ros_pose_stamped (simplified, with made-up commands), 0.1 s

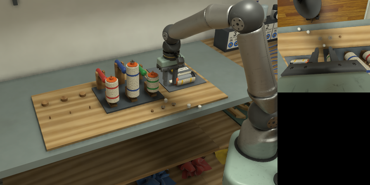R 433 -138 136, 0 0 -100, 71 71 0, 34. Base. Camera 144 995 825, 30 -79 -54, -94 -35 -1
pose: {position: {x: 0.4327, y: -0.1385, z: 0.1363}, orientation: {x: 0.382, y: 0.924, z: -0.001, w: 0.001}}
gripper: {position: 0.0339}
base: {forward: 0.0000, left: 0.0000, turn_left: 0.000}

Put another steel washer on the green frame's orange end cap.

pose: {position: {x: 0.4154, y: -0.1422, z: 0.0913}, orientation: {x: 0.381, y: 0.924, z: -0.002, w: 0.001}}
